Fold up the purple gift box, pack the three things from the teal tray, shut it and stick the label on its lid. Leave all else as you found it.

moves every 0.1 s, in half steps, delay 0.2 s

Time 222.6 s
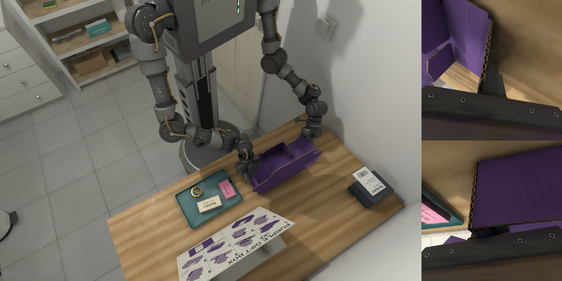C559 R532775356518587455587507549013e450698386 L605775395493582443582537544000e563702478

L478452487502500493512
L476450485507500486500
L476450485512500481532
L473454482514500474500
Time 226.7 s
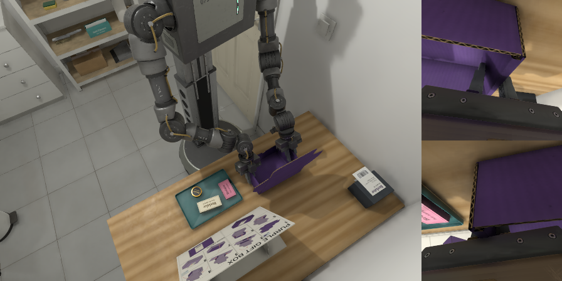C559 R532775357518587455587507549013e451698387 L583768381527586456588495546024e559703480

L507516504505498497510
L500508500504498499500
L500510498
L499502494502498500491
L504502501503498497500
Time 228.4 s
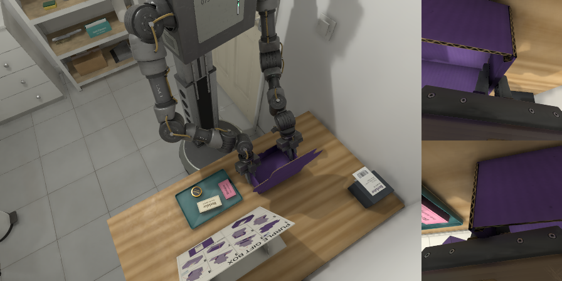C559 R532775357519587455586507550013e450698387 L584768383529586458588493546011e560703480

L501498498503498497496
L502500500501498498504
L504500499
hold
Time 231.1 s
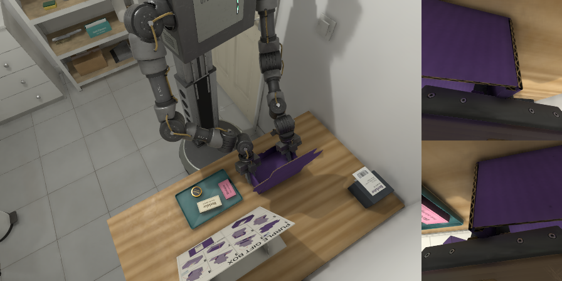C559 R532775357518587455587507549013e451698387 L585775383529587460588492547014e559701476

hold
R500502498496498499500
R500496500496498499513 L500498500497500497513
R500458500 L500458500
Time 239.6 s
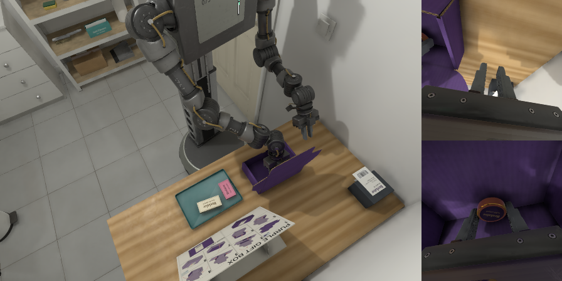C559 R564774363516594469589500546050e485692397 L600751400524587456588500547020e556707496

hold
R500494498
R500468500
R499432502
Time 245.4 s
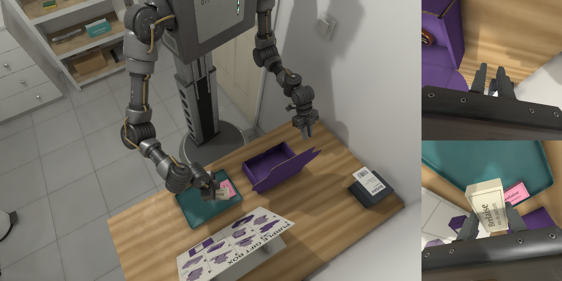C559 R494756337530595496507502600048e421687373 L600751400524586456588499547020e556707496

R577480545503580497500
R579484545501576498500e587540562
R588490549501564498500e594536566
R598496557500552500500e590524557
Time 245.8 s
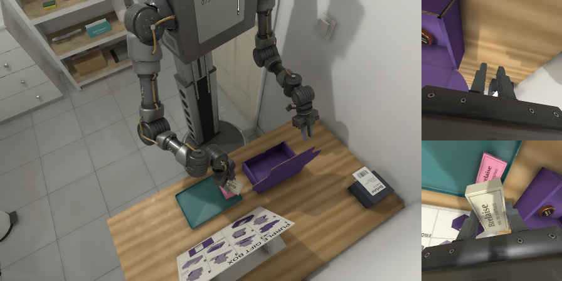C559 R509752346525595483556500583048e433696382 L600751400524586456588499547020e556707496

R607504561500540500500e577508531
R609508560500534500500e571494506
R609512560500530500500
R604510557498528499500
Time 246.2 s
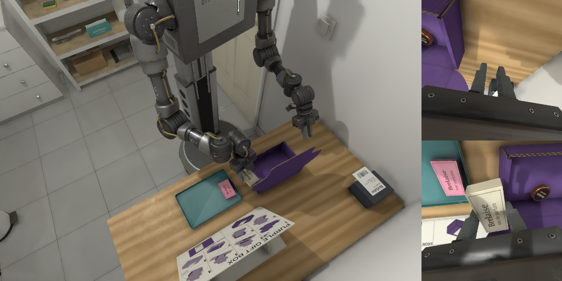C559 R528752356518595476580500560048e450700392 L600751400524586456588500547020e556706496

R569508539498518499500
R529504518
hold
hold
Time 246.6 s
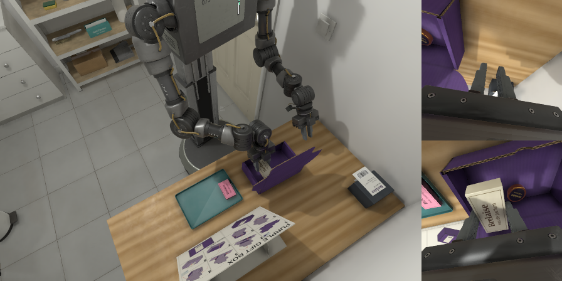C559 R544754365514595472589500546048e463698391 L600751400524587456588500547020e556707496

hold
hold
hold
hold
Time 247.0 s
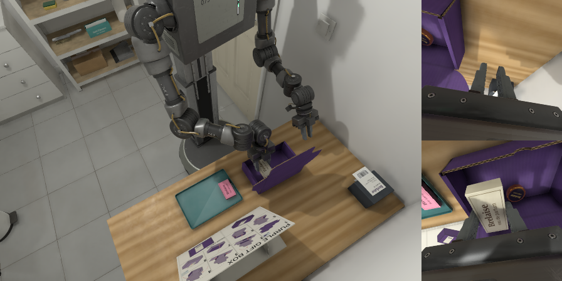C559 R544754365515595473589500546048e463697391 L600751400524586456588499547020e556707496

R500498500 L500498502
hold
hold
hold
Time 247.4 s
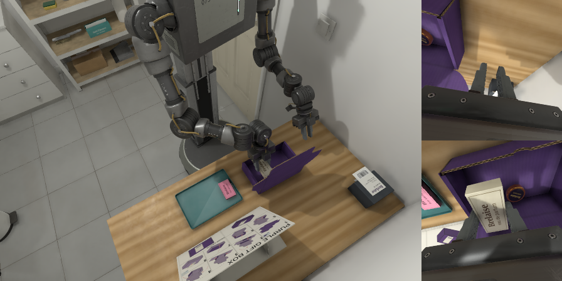C559 R544754365515595473588500547048e463697391 L600751400524586456588499547020e556707496

R504540499
R505580495 L500500500
R500602492
R501590494
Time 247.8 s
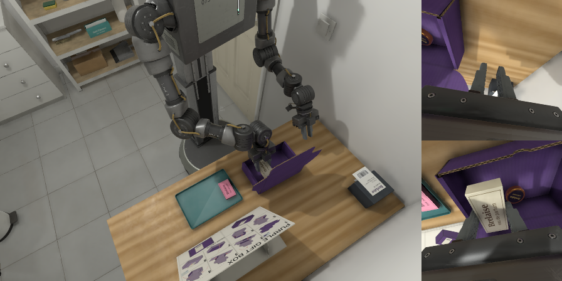C559 R545758366514595473588500547048e463697390 L600750400524586456588500547020e556707496

R498568499
R499544502500500500510
R500520500500500500508
R500508500
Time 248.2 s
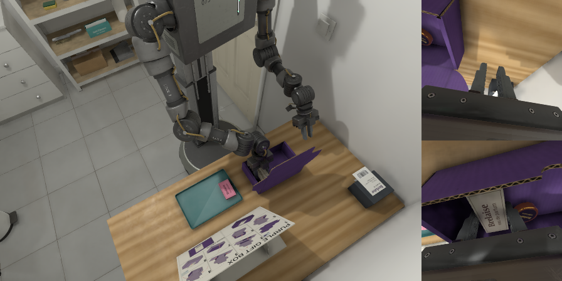C559 R545774365514595473589500547048e466694386 L600751400524587456588499547020e556707496

hold
R500494502
R500466502
R500432502e483504498
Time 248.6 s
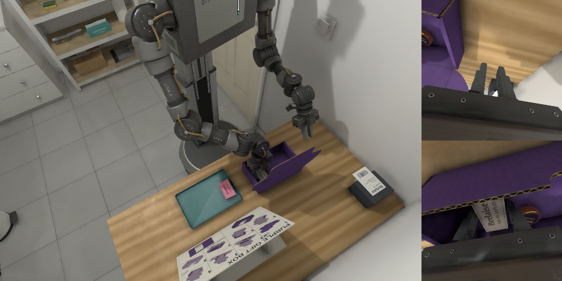C559 R545776365514595473589500547056e467694386 L600751400524586456588499547020e556707496

R497404503e479510507
R489396505500500498504e479518524
R464406503
R437424494500502498508
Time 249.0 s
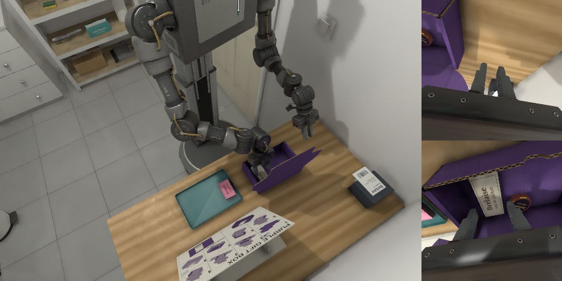C559 R545762365515595473588500547056e464695386 L600751400524586456588500547020e556707496

R408458485500502498500
R394482480501502496504
R385498476
R387502474503502495503
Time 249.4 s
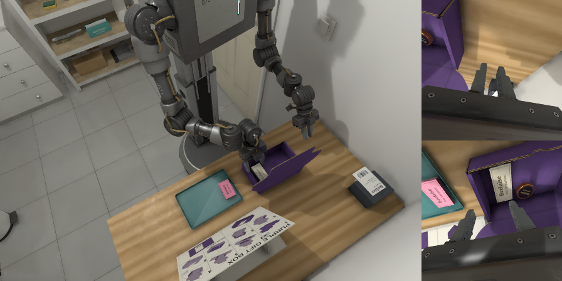C559 R532750364517595473589498546068e456701396 L600751400524586456588500547020e556707496

R394514470503502495500e434510541
R401530466505504495500e422500510
R416550458506504492500e404486469
R430562455508506490500e403478457
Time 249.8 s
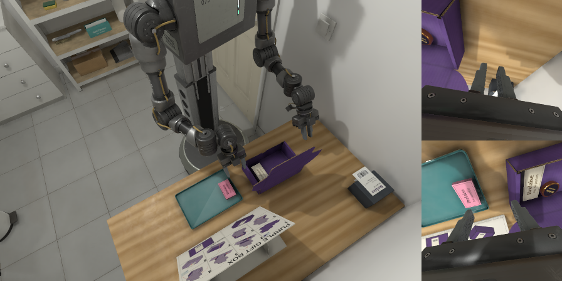C559 R512751359520595475589493545071e442706407 L600751400524586456588500547020e556707496

R455548467
hold
hold
hold
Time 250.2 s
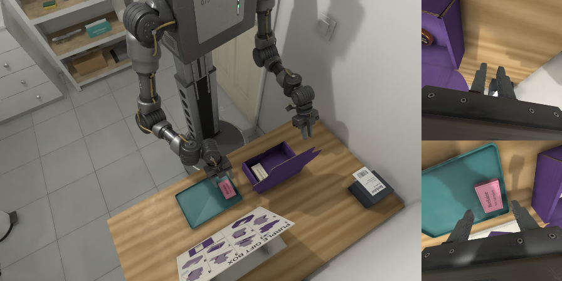C559 R500761352524595478590487542071e426703401 L600751400524586456588499547020e556707496

hold
hold
hold
L497500497
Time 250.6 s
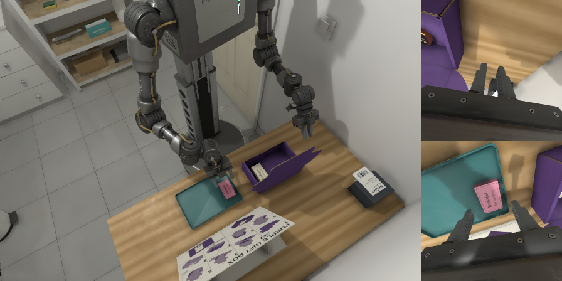C559 R500760352524595478590488542071e425702401 L600751400524586456588500547020e556707496

L498500499
hold
hold
hold
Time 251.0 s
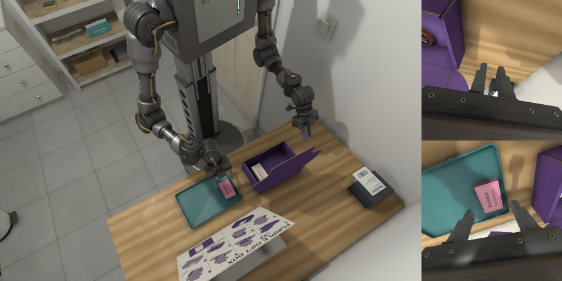C559 R500760352524595478590488542071e425702401 L600751400524586456588500547020e556707496

R508536490500500500496
R516570482
R516582480
R512562483500500498496
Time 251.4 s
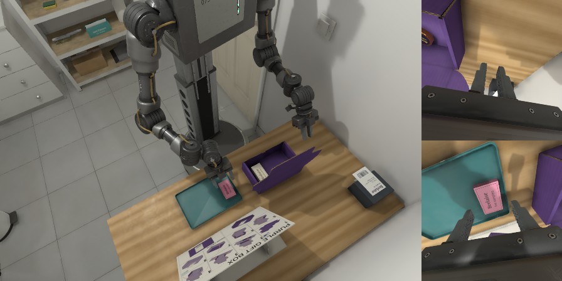C559 R501764351524595478590487542071e425702400 L600751400524586456588499547020e556707496

R506532490
R501512498500500500496
hold
R500500500500500500496
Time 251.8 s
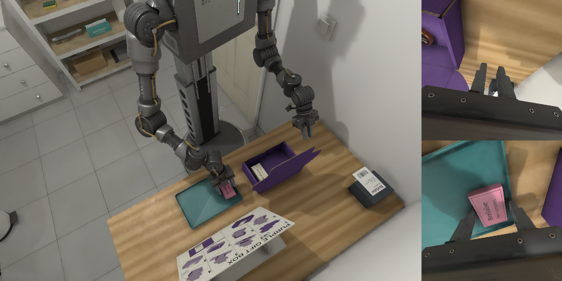C559 R503774348524594478590487542060e427701396 L600751400524587456588499547020e556707496

hold
R500500500500500500496
hold
R500500502500500500496
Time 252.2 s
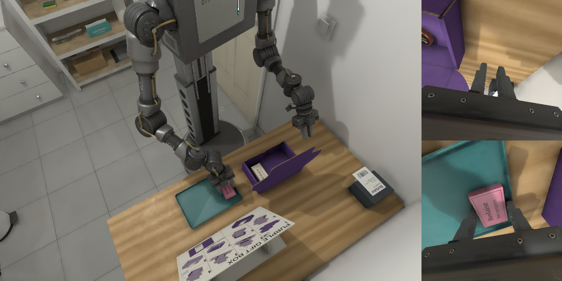C559 R503775348524594478590487542053e427701396 L600751400524586456588499547020e556707496

hold
R500496500500500500496
R500478500
R502454501
R509420504498500499500
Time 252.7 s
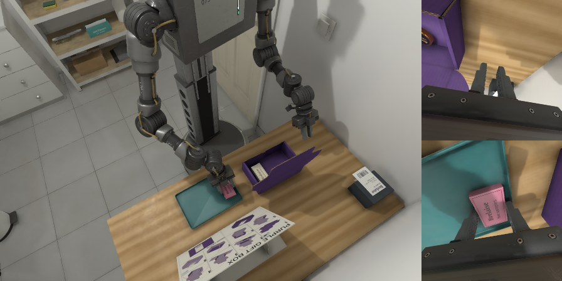C559 R503774348524595478590487542052e427701396 L600751400524586456588499547020e556707496

R519396510494500499500
R542396523492498500500
R569414539494496501500e583518530
R595448551e588510514
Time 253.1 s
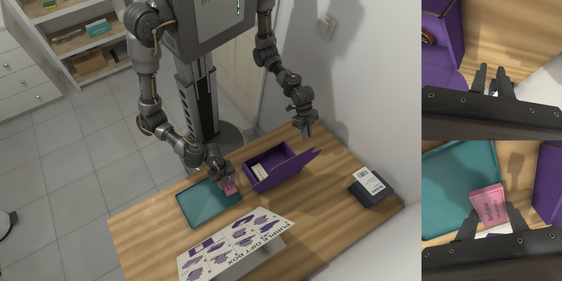C559 R504761349525594476590487543052e428702399 L600751400524586456588499547020e556707496

R610474556500496502500
R615496561
R613504561504498501500
R611508562504498499500
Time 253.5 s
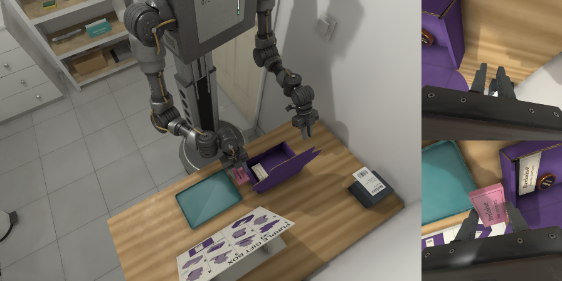C559 R520750358524594474589489545052e442704402 L600751400524586456588500547020e556707496

R616506563506498499500
R614506563
R614506563504498499500
R614508563
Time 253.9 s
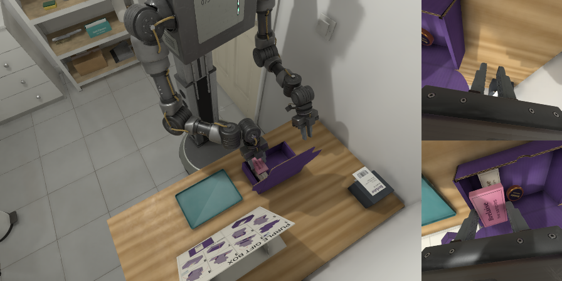C559 R542751369524594477588489546052e456702398 L600751400524586456588499547020e556707496

R606506557e593464494
R571504539500500498500
R531500517
hold
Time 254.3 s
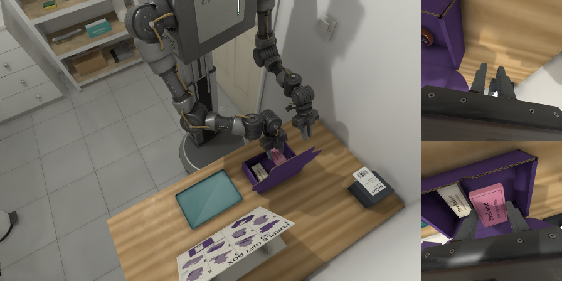C559 R563752381524595479588488546052e474696396 L600751400524586456588499547020e556707496

hold
hold
hold
hold
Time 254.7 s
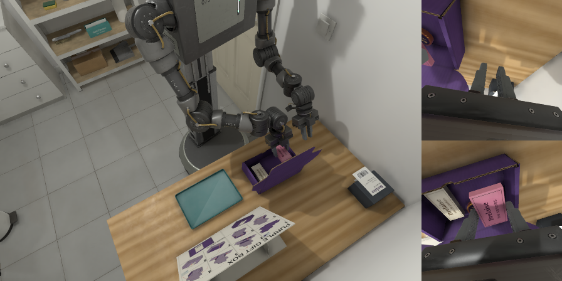C559 R567752383525594478588487546052e478695396 L600751400524586456588499547020e556707496

L502500501
L502500501
hold
hold
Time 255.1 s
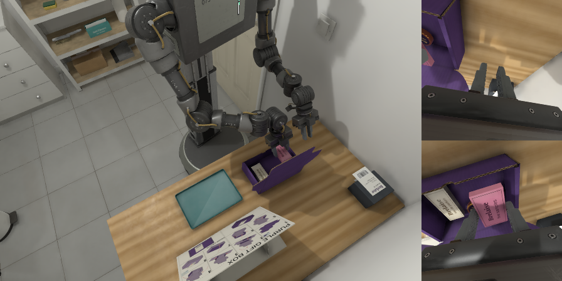C559 R567753383525594478588487546052e478695396 L600751400524586456588500547020e556707496

hold
R503540497
R507580494500502500500
R504602493
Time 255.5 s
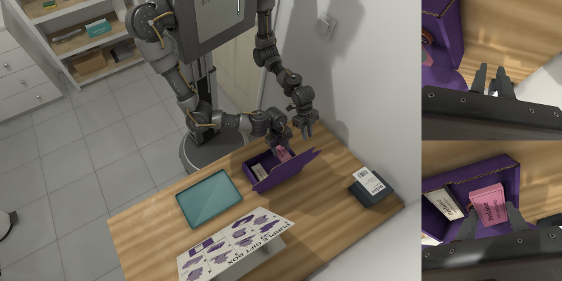C559 R567753383525594478588487546052e478695396 L600751400524586456588500547020e556707496

R503590495
R500568498
R498544500500500500510
R500518500500500500509
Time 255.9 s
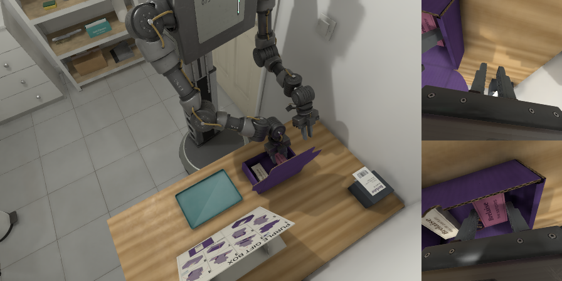C559 R568770382524595478588488545052e481693395 L600751400524587456588499547020e556707496

R500506500
hold
R500496500
R500466500
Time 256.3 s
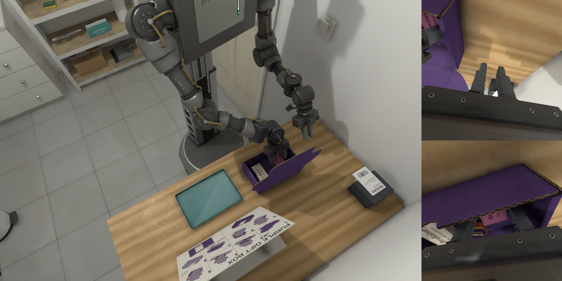C559 R568774382524595478588487545061e484692396 L600751400524586456588499547020e556707496

R498432500e473506484 L500496500498502500509
R490400500500494498500 L500486492488512495500
R479388499500486498500 L498476482479526489517e485504516
R461392483499478496500 L499468478474536486500
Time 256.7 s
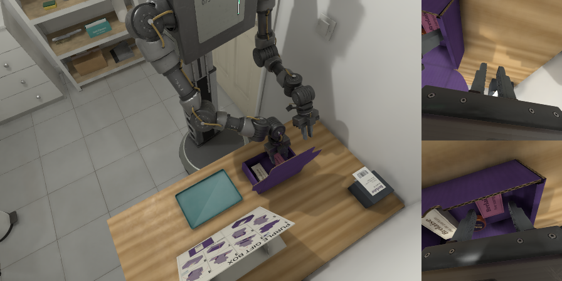C559 R568766382525594478588487545061e481693395 L600750400523586455589500546020e556707496

R444404464495472495503 L499466478474538486508
R424430442492466492500 L502464475478538487500
R413452430487464491505e418520493 L500466473483538490509
R410466423487462489500e412512476 L502466473488538493500
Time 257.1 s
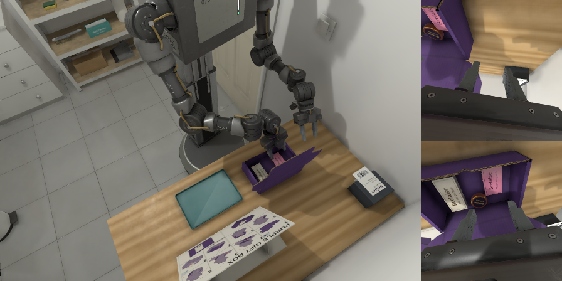C559 R560746378531593481580485558063e471697395 L600745396519575437597497526045e554707498

R409466421485462487500 L500466475493538496508
R409468421482464486500 L502466475498538499500
R410466423480466486504 L502468475502538501508
R410468425480466486500 L504470474507538504500
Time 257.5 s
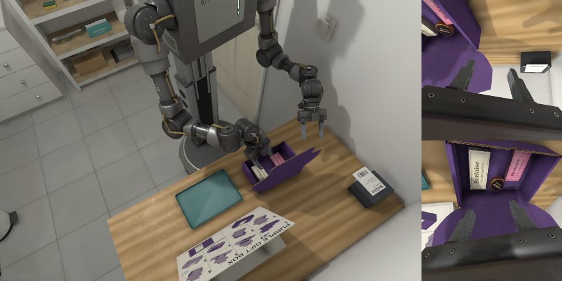C559 R543739364543588481562486577066e455700392 L600738391506570429600493501062e561706495

R415464420478466487500 L505468470512536505500
R440464412481472488500 L515466459516524508500
R467462405484480492500 L521466450521512509500
R490472431491488496500 L520474462518504506500e559448437
